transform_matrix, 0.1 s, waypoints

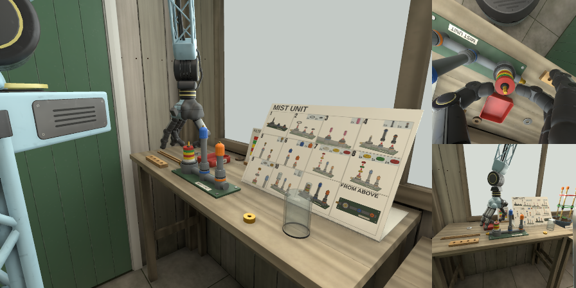R 565 -121 110, 0 2 -100, 19 98 2, 39, tips 0 -31 158, 30 100 174, 0 32 160, -30 100 174. Camera -216 -461 312, 93 28 -23, 28 -96 -1
matrix: -0.982 0.187 -0.001 0.565 0.187 0.982 0.017 -0.121 0.004 0.016 -1.000 0.110; gripper: 0.039; thumb: 0.000 -0.031 0.158; index: 0.030 0.100 0.174; middle: 0.000 0.032 0.160; ring: -0.030 0.100 0.174

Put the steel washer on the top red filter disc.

matrix: -0.979 0.201 0.000 0.565 0.201 0.979 0.016 -0.121 0.003 0.016 -1.000 0.110; gripper: 0.046; thumb: 0.000 -0.036 0.158; index: 0.030 0.123 0.159; middle: 0.000 0.034 0.160; ring: -0.030 0.121 0.161
